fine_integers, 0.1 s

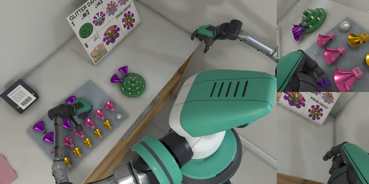R 388 -331 1032, -1 -1 -100, 100 -1 -1, 52, tips 15 1 125, 15 92 126, 6 43 74, -10 40 66, -22 39 59. L 461 274 827, 0 0 -100, -17 99 0, 3, tips 15 -33 125, 16 -59 126, 6 -43 74, -10 -40 66, -21 -39 59. Camera 27 384 1938, 31 -32 -89, -59 -80 8
38774,-33137,103225,-22280,-22123,193,5162,1465,120,12478,1497,9219,12587,625,4346,7447,-983,4022,6591,-2154,3926,5950,46114,27448,82656,-2633,31258,70,305,1524,-3293,12460,1589,-5880,12552,644,-4315,7397,-1016,-4037,6555,-2146,-3922,5934

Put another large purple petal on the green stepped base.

38762,-33136,103239,-22279,-22126,189,5162,1533,98,12411,1494,9234,12585,626,4347,7456,-992,4031,6642,-2116,3907,5992,46133,27452,84922,-2631,31251,71,0,1624,-4393,12060,1789,-4780,12152,644,-4308,7107,-1017,-4037,6271,-2062,-3923,5650
